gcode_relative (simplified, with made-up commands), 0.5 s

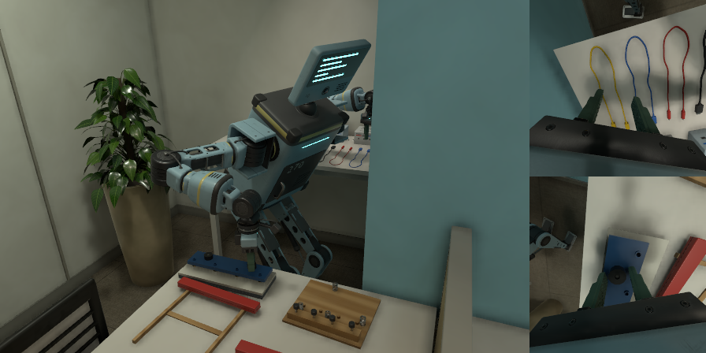R 312 -496 813, 0 0 -100, 71 -70 0, 38. L 114 521 931, -1 1 -100, -99 13 1, 50. Base. Camera 1120 -1198 1547, -67 64 -38, 71 71 -5

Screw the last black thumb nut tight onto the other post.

T1 G91 G1 X0.4 Y0.1 Z-0.1 A-0.1 B0.0 C61.3 S38.3
